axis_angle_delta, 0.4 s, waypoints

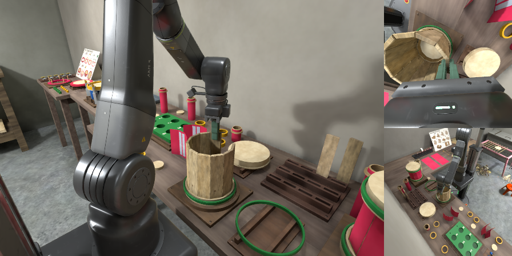R 450 87 1036, 0 -1 -100, 87 49 0, 7. Base. Camera -60 -371 1401, 59 67 -44, 74 -67 -2

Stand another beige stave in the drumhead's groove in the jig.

position: 0.0 0.0 0.0; rotation: 0.85 0.19 -0.50 0.9; gripper: 1.7
base: 0.0 0.0 0.0
